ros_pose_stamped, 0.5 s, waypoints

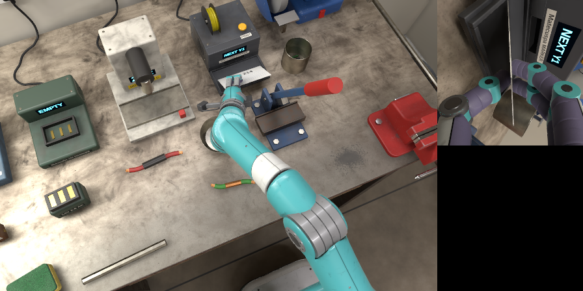R 707 8 46, 74 -43 -52, 57 0 82, 0, tips 0 -6 121, 10 6 123, -10 6 123. Camera 260 242 880, 34 -14 -93, -38 -92 0
pose: {position: {x: 0.7067, y: 0.0080, z: 0.0456}, orientation: {x: 0.685, y: 0.538, z: 0.182, w: 0.456}}
gripper: {position: 0.0000}
thumb: {thumb_x: 0.0000, thumb_y: -0.0059, thumb_z: 0.1213}
index: {index_x: 0.0097, index_y: 0.0061, index_z: 0.1228}
middle: {middle_x: -0.0097, middle_y: 0.0058, middle_z: 0.1228}

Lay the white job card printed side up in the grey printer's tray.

pose: {position: {x: 0.7074, y: 0.0077, z: 0.0324}, orientation: {x: 0.685, y: 0.538, z: 0.182, w: 0.456}}
gripper: {position: 0.0064}
thumb: {thumb_x: 0.0000, thumb_y: -0.0108, thumb_z: 0.1220}
index: {index_x: 0.0097, index_y: 0.0108, index_z: 0.1231}
middle: {middle_x: -0.0097, middle_y: 0.0111, middle_z: 0.1229}
